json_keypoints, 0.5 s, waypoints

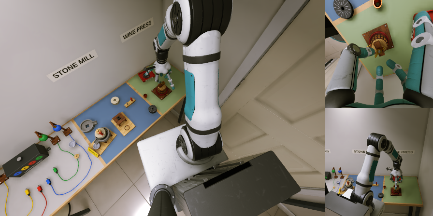R 541 -48 156, 0 0 -100, 59 -81 0, 40, tips 0 -29 146, 102 -33 138, 17 21 146, -14 23 146, -105 -34 136. Camera 2 163 850, 43 -17 -89, -37 -93 0
{"arm": {"points": [541.0, -48.1, 276.1, 523.9, -24.4, 155.9, 559.1, -72.5, 156.2], "thumb": [0.0, -29.2, 146.1], "index": [102.1, -33.2, 137.7], "middle": [17.1, 21.1, 146.1], "ring": [-14.2, 23.1, 146.0], "little": [-105.3, -34.3, 135.7]}}

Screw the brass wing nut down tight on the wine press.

{"arm": {"points": [494.9, -42.8, 382.5, 464.8, -1.6, 262.3, 525.2, -84.7, 262.6], "thumb": [0.0, -51.1, 146.7], "index": [112.1, -36.2, 130.2], "middle": [30.0, 40.7, 146.7], "ring": [-30.3, 41.7, 146.6], "little": [-112.8, -36.8, 129.3]}}
